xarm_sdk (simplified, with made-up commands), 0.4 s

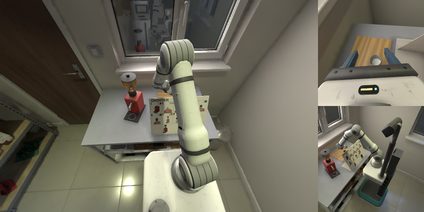R 635 -32 989, 29 -71 -64, -95 -30 -10, 80. Base. Camera -1 146 1600, 62 -3 -78, -5 -100 0
arm.set_servo_cartesian([634.8, -32.0, 988.6, -171.6, -49.4, -78.7])
arm.set_gripper_position(616)
base.move(0.0, 0.0, 0.0)

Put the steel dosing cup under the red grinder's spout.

arm.set_servo_cartesian([635.1, -39.6, 922.5, -178.8, -49.9, -73.5])
